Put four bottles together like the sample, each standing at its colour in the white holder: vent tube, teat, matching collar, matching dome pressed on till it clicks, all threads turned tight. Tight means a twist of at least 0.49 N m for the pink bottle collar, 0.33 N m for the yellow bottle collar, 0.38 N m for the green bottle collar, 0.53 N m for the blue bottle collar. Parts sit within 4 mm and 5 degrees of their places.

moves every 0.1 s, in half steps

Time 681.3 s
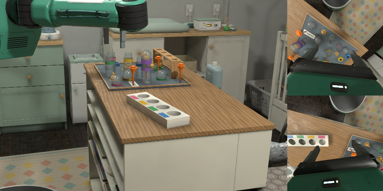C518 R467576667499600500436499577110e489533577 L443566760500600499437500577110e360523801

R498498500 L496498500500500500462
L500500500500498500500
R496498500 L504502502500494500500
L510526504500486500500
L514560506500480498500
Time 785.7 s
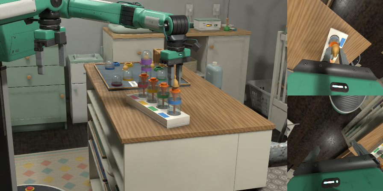C518 R427576555500600501533499594110e361533491 L528600599500600500423500437025e485545683

hold
hold
L498498504
hold
L502506508
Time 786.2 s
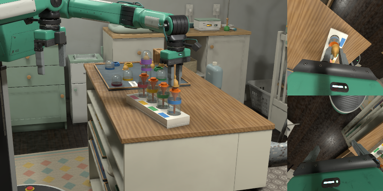C518 R427576555500600501534499594110e361533491 L528600599501600500423500437025e485545683

L504512510
L504514508
L500512504
hold
hold
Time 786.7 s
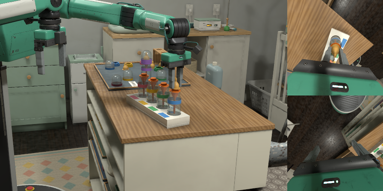C518 R427576555500600501533499594110e361533491 L529602600501600500423500437026e485546683

hold
L498502502500500502500
hold
hold
L498504504500500500504
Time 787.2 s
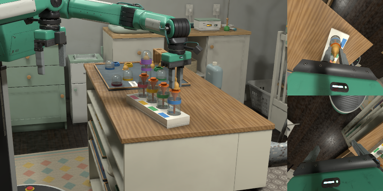C518 R427576555500600501533499594110e361533490 L529602600500600500423500436025e485546683

L498506504
L498506504
L498508502
L500508502
L498506502
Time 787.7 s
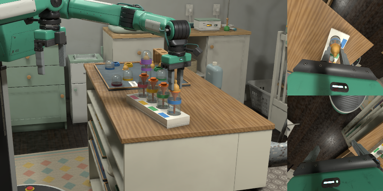C518 R427576555500600501533499594110e361533491 L528604600500600500423499436030e485547683

L498502504
L498502504
hold
hold
L498500504500500500526
hold
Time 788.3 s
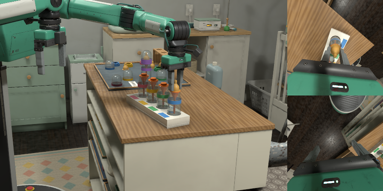C518 R427576555500600501533499594110e361533491 L528605600500600500423500436040e485548683

hold
hold
L500492502
L498474502
L496458510
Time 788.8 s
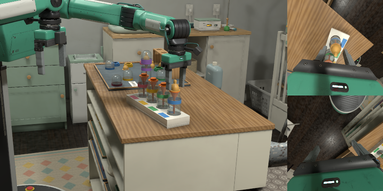C518 R427576555500600501533499594110e361533491 L528602600500600500423500436056e485547683

L488454542
L478462576500498498500
L474474600
L470486610500498500500
L468492612500496502500
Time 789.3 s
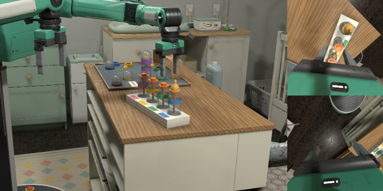C518 R427576556500600501533499594110e361533491 L523595621501600500424501435056e488544705

L466494612
L468494612
L468494612500498500500
L468492612500496500500
L468492612
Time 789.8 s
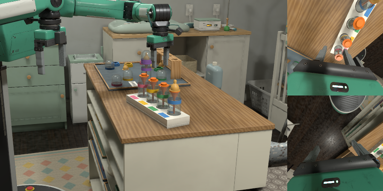C518 R427576555500600501533499594110e361533490 L514594650501600500425500433056e484545735

L468494612500498502500
L466494612500496502500
L466494612
L468494610
L468494610502498500500
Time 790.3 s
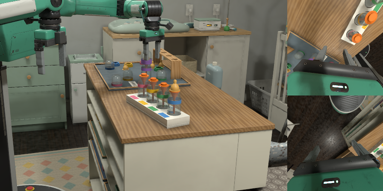C518 R427576556500600501533499594110e361533490 L506592678500600499427500432056e471544762

L468494610502496500500
L468494610
L468492610500498502500
L468492610500498500500
L466492608500496500500
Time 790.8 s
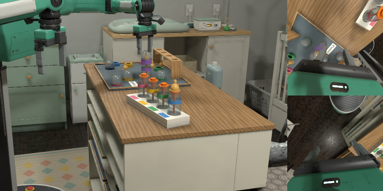C518 R427576556500600501533499594110e361533491 L498591707501600499429500430056e451540785

L466494608
L468496608502498502500
L468504610502498502500
L466512608500496500500
L468522606
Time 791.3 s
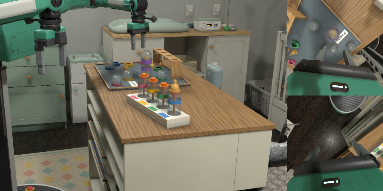C518 R427576556500600501533499594110e361533491 L490593735500600499431500428056e426534800

L468530604502498500500e418482530
L470536600502498500500
L470540598500498500500
L468542600500498500500
L468542600500496500500
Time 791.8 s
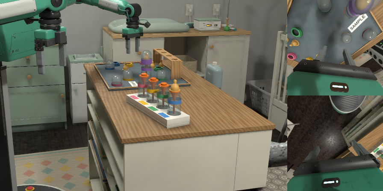C518 R427576556500600501533499594110e361533491 L483603762500600499432500426056e404528806

L470542600
L470542600e452488504
L470540600502498500500e460492502
L470540598e464494502
L470540594500498500500
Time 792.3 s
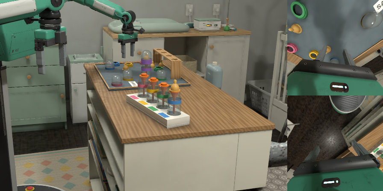C518 R427576556500600501533499594110e361533491 L475615788500600500434500425056e392524807

L472536586500498500500
L478528568
L486516544502498500500
L492506520
L496500506
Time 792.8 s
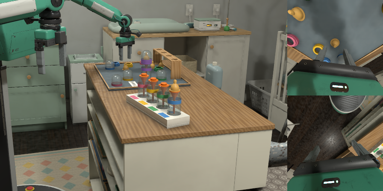C518 R427576556500600501533499594110e361533491 L471620801500600500435500424056e388523807

hold
hold
L500516496
L502538496
L502550496
L500550498e524516500
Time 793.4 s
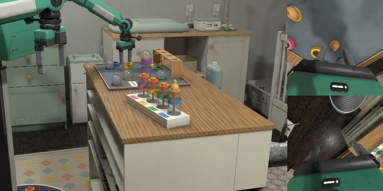C518 R427576556500600501533499594110e361533491 L472627801500600500435500424056e392524807

L498542500
L498528500
L496512498
hold
L498498500
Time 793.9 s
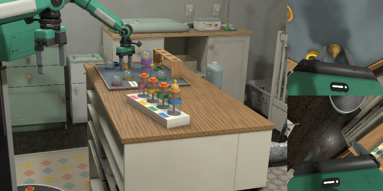C518 R427576556500600501533499594110e361533491 L472634801500600500435500424056e395526807

hold
L498498500500500500468
hold
hold
hold
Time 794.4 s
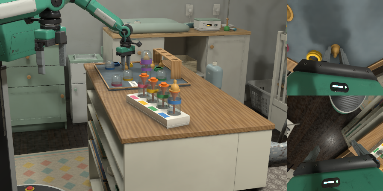C518 R427576556500600501533499594110e361533491 L472634801500600500435500424026e396526807

hold
L498496498
hold
L498494498
L498490498
L498476496
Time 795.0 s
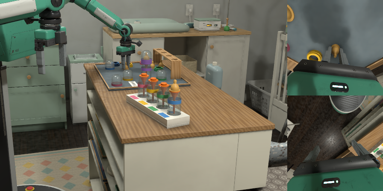C518 R427576556500600501533499594110e361533491 L472633800500600500435500424025e395526807

L500458488
L508440462
L514430436500502500500
L520434414
L524442402500502500500e520510500
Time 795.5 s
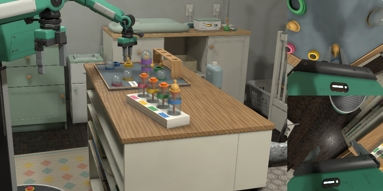C518 R427576556500600501533499594110e361533491 L476618786500600500434500425025e393524807

L526446398500504500500e528516500
L524446398e538516498
L524448398498502498500e544516496
L524446398498502498500e552516494
L524448398e562524492
